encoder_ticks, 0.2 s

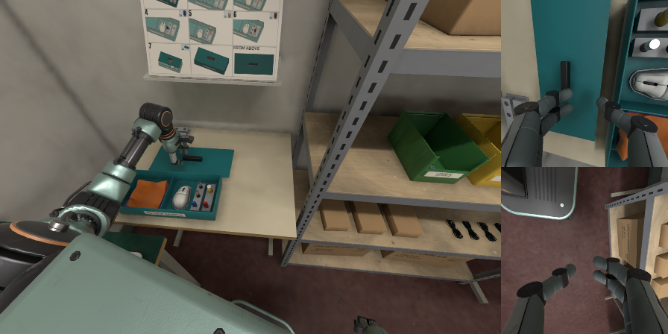R joints -45 5 135 0 -80 -6, 220 -259 775, 18 -5 -98, 97 17 17, 24, tips 0 -21 146, 12 20 146, -12 20 147. L joints 18 42 87 38 -95 15, 527 496 902, 19 6 -98, -93 -29 -20, 34, tips 0 26 146, 12 -25 147, -12 -25 147. Torso joints 733. Base. Head 22 50. Camera 120 30 1491, 60 24 -77, 37 -93 0
1534,2105,3584,2047,1140,1982,24,0,-21,146,12,20,146,-12,20,147,2257,2523,3040,2484,968,2217,34,0,26,146,12,-25,147,-12,-25,147,733,0,0,2048,2298,2616

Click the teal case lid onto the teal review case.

1533,2106,3584,2047,1141,1983,24,0,-22,145,12,21,147,-12,20,147,2376,2446,2869,2395,943,2125,34,0,26,146,12,-25,147,-12,-25,147,733,0,0,2048,2298,2616
